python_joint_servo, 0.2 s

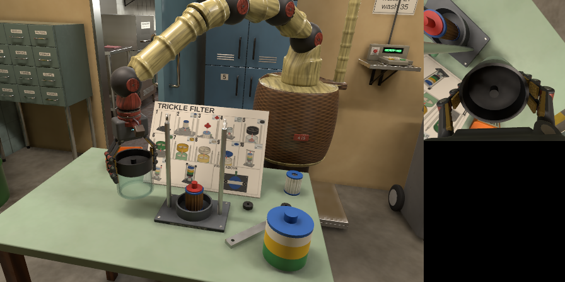R joints 48 62 17 45 0 56 95, 561 -591 118, -1 0 -100, 60 -80 -1, 110. Torso joints 302. Camera 1337 -331 572, -92 -3 -40, -5 100 4
arm.servo_j([0.839, 1.083, 0.295, 0.790, -0.007, 0.978, 1.661])
arm.gripper.move(0.110)
torso.move(0.302)

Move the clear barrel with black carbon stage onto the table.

arm.servo_j([0.838, 1.133, 0.302, 0.768, -0.007, 0.936, 1.662])
arm.gripper.move(0.099)
